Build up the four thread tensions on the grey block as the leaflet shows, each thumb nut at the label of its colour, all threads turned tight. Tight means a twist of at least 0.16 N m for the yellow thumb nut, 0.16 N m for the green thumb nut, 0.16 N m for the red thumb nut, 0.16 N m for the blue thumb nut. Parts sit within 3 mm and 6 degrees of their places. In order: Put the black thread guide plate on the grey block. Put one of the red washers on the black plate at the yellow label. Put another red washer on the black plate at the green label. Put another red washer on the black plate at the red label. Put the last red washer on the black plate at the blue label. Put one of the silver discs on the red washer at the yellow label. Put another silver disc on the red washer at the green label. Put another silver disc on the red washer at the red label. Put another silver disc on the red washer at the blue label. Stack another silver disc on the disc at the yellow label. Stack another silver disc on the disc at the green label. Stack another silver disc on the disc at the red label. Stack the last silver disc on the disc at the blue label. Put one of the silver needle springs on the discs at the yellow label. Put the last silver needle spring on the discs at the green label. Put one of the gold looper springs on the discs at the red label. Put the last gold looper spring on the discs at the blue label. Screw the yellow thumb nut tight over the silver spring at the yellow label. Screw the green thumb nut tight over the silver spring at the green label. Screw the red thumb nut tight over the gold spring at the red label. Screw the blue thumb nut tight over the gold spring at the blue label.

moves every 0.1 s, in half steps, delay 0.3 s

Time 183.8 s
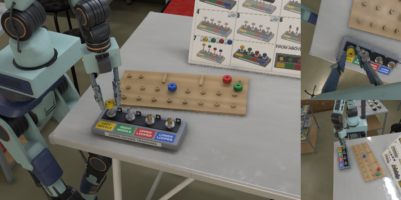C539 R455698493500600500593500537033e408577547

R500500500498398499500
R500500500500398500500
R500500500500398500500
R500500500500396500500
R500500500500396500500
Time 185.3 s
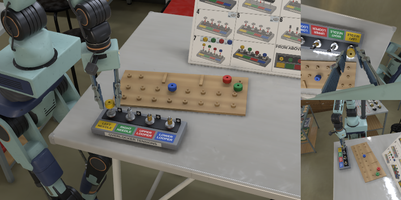C539 R455698493500600500402500482033e405576544

R500500500500500500467
R500500500
hold
hold
hold
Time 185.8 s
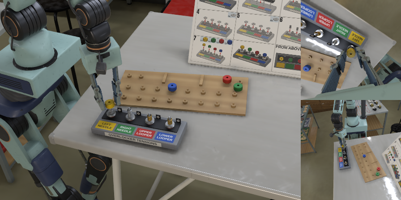C539 R455698493500600500408500461032e404576544

hold
R500500500500502500500
R500500500500534500500
R500500500500576500500
R500500500500598500500
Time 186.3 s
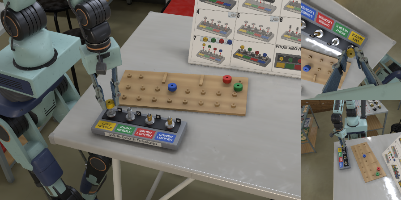C539 R455698493500600500408500461025e404576544

R500500500500600500500
R500500500500600500500
R502500501500602500500
R502500501500600500500e509500509
R502500501500602500500
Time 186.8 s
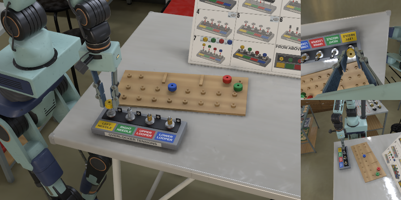C539 R454698493500600500407500536025e405576544

R502500501500602500500
R502500501500602500500
R502500501500602500500
R502500501501602498500
R502500501501600498500
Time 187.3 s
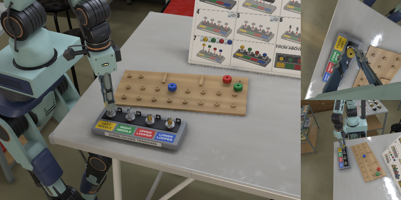C539 R454698493500600499476501597025e406576546

R502500501500600500500
R502500501500600500500
R500500500500602500500
R500500500500602500500
R500500500500602500500
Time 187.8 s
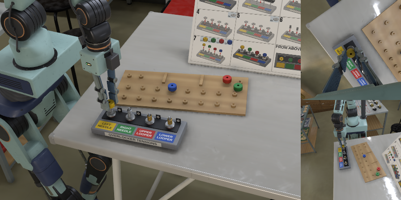C539 R454698493500600499566501575025e407576547

R500500500500600500500
R500500500500602500500
R500500500500604500500
R500500500502602501500e513502510
R500500500502602501500
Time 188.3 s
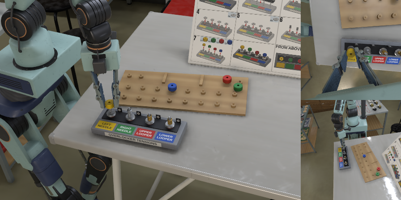C539 R454698493500600499599500488025e409577548

R500500500500600500500
R500500500500592500500
R500500500502580501500
R500500500502566501500
R500500500500556500500
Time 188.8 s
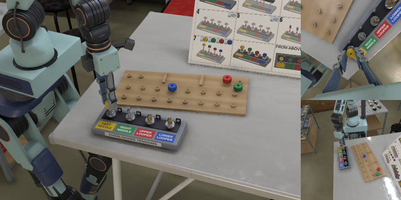C539 R454698493500600500547500412025e411577550

R500500500500540500500
R500500500502526501500
R500500500502516501500
hold
hold
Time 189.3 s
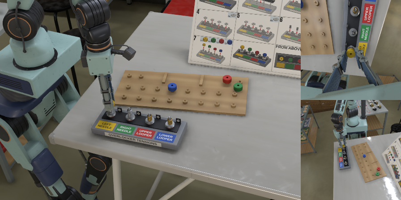C539 R454698493500600500499500400025e412577551

R500500500500502500510
hold
hold
hold
hold
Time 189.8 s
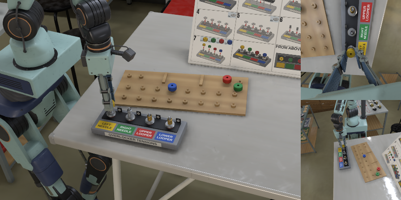C539 R454698493500600500495500400029e413577551

R500490500
R500480500
R499476502
R502476501
R508482502500488500500
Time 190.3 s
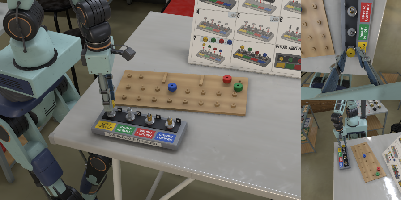C539 R455697493500600500494500400035e412577551

R518490504500474500500
R535496510500452500500
R552500516500428500500
R562500518500412500500
R570500520500400500500
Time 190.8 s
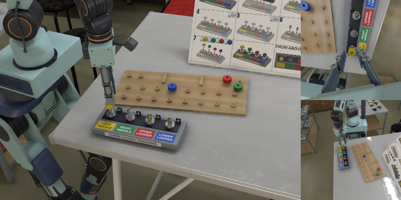C539 R457692494500600500509500400035e409576552

R574500521501396498500
R574500521501394498500
R576500522501392498500
R576500522500394500500
R574500521500394500500
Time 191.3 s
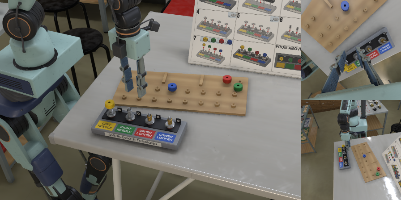C539 R476692499499600500583500445035e418579551

R574500521501394498500
R574500521501394498500
R574500521501394498500
R574500521501394498500
R577500520501392498500
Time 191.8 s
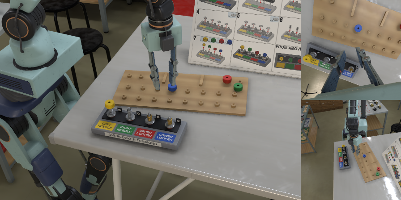C539 R497692505499600500590501543035e429584548

R574500521499394497500
R574502521499394497500e542532486
R576504522501394498500e546540486
R576510522501392498500
R577516520501392498500
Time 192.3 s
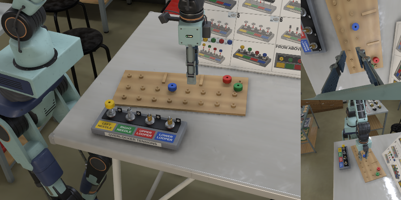C539 R517692511500600500511500599035e439592542

R576524522501392498500
R574530521500396500500
R569530519499404497500
R556526517499420497500
R541520512501438498500
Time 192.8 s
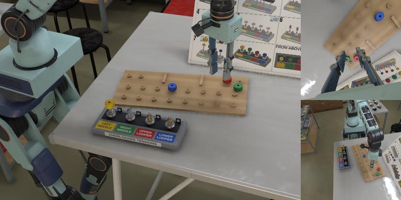C539 R538696517499600500422499562035e453606537

R527514508501460498500
R516508503499480497500
R508502502499490497500
hold
hold
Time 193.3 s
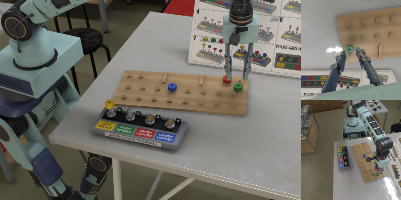C539 R550702520500600500400500507035e464622535

R500500500500500500500
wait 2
R500516500
R501532498
R501536498
R501532498
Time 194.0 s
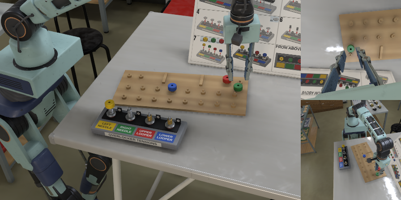C539 R551702521500600500400500504035e464622536

R500524500
R498516499
R500506500
R500502500
hold
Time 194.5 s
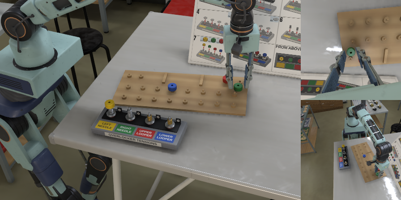C539 R551710520500600500400500504035e465625535

R500500500500500500484
hold
hold
hold
hold
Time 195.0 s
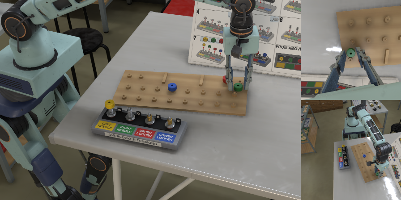C539 R551711520500600500400500504033e465625535

hold
R500500500500500500490
hold
hold
hold
hold
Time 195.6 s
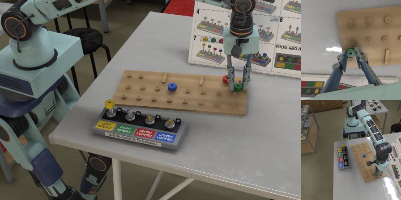C539 R551711520500600500400500504025e465625535

R500488500
R500474500
R500462500
R498456499
R486448496
R472446489
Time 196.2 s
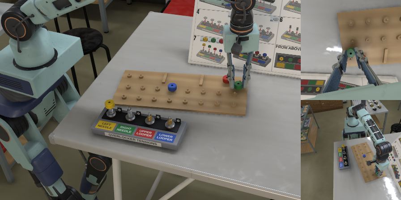C539 R551709520500600500400500504025e465624535

R449450481502502501500
R431462472
R415476465
R403486461499502502500
R399492462499504502500
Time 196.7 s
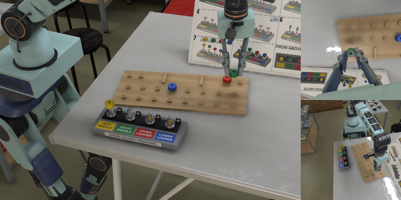C539 R545695518501600500400501505025e458614534

R401496461
R403500461501502503500
R403500461501502503500
R401500461
R403502461500502500500
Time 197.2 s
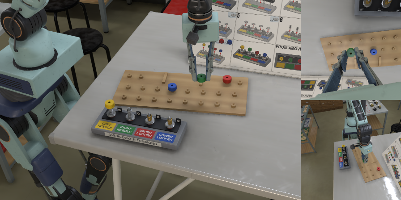C539 R519692508501600500400501507025e438594531

R401504461499504502500
R403504461
R409504464501502503500
R416504467
R431504472
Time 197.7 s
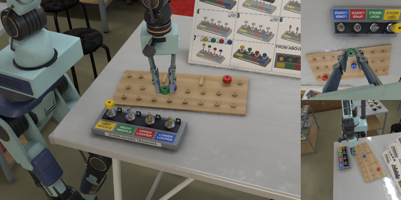C539 R492692497501600500400501509025e420584532

R448504480500502500500
R467502487
R484500492
hold
R498500499
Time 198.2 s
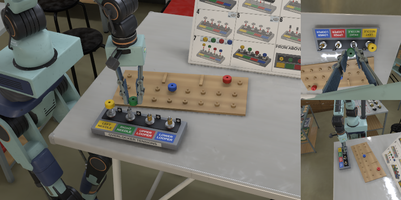C539 R471693489501600500401501510025e410580535

hold
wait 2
R500506500
R500512500
R500516500
R500514500
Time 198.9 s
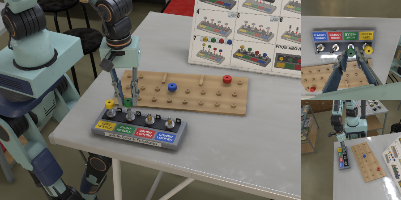C539 R469693488500600500401500511025e409579535

R500510500
R500508500500508500500
R500504500500546500500
R502504501500586500500
R502504501500604500500
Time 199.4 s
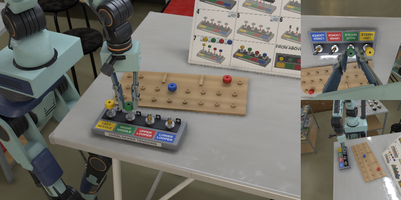C539 R469697488500600500401500511025e410580534

R502504501500608500500
R502504501500608500500
R502504501500610500500
R502504501500610500500
R500504500502608501500
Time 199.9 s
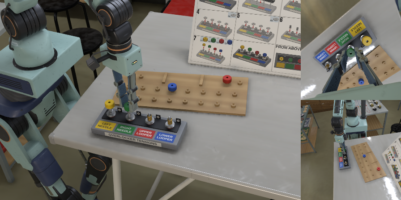C539 R469697488500600500434500575025e411580536

R500504500502610501500
R500504500500608500500
R500504500500610500500
R502504501500610500500
R500504500500608500500
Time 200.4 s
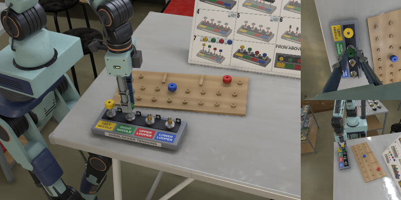C539 R469697488500600500530500595025e414580538

R500504500500610500500
R500504500500608500500
R500504500500610500500
R500504500500608500500
R502504501500608500500e517502515
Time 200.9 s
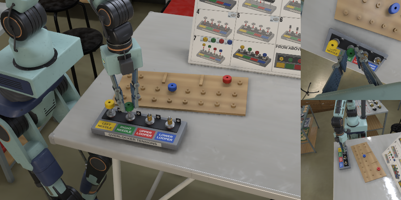C539 R469697488500600499597500524025e416580541

R502504501500612500500
R502504501500608500500
R502504501500610500500
R502504501500608500500
R502504501500608500500
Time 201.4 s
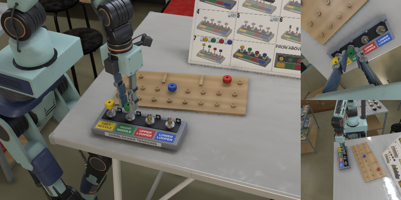C539 R469697488499600500571500430025e419580544

R502504501500602500500
R502504501500566500500
hold
hold
hold
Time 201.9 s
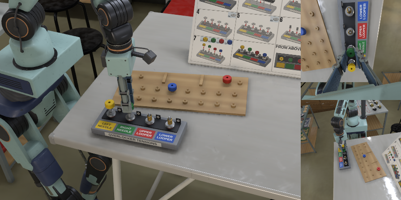C539 R468697488500600500478500402025e423581547

R500500500
hold
hold
hold
R500500500500500500510
R500500500500500500508
